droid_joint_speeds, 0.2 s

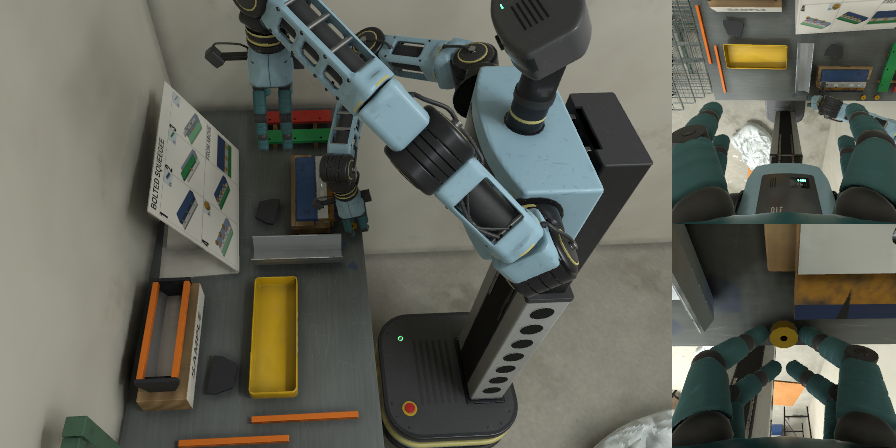R joints 71 46 -106 115 -101 75 -20, 308 -153 21, -26 0 -97, 1 -100 0, 27, tips 19 -22 131, 19 22 131, -19 10 127, -19 -10 128. L joints 137 -6 -112 34 -41 115 -48, 475 17 544, 0 0 -100, 0 -100 0, 112, tips 19 66 131, 19 -66 131, -19 -66 131, -19 66 131. Torso joints 788. Base. Camera 417 682 1125, -4 -60 -80, -100 5 1

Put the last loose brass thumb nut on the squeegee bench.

[0.00, 0.00, 0.00, 0.00, 0.00, 0.00, 0.00, 0.67, 0.000, 0.000, 0.000, 0.000, 0.002, 0.000, 0.000, 0.039, 0.011, 0.000, -0.034, 0.011, 0.00, 0.00, 0.00, 0.00, 0.00, 0.00, 0.00, 0.00, 0.000, 0.000, 0.000, 0.000, 0.000, 0.000, 0.000, 0.000, 0.000, 0.000, 0.000, 0.000, 0.000, 0.000, 0.000, 0.00]
